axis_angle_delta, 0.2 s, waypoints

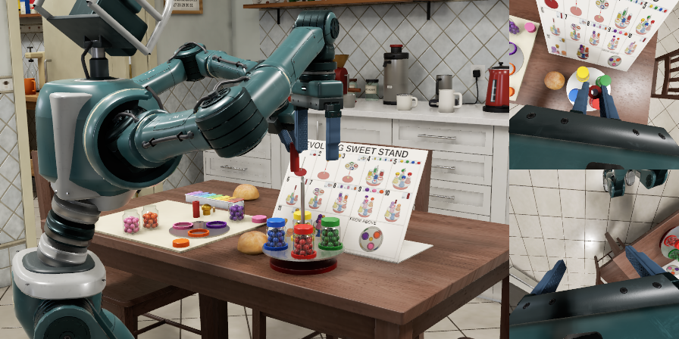R 339 -362 370, -1 0 -100, 0 100 0, 110. L 501 84 300, 49 25 -84, 47 -88 1, 20. Base. Camera -233 -1522 575, 36 92 -18, 93 -37 -2

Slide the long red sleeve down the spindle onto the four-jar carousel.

right position: 0.0 0.0 0.0
left position: 0.6 0.2 -0.2; gripper: 1.1
base: 0.0 0.0 0.0
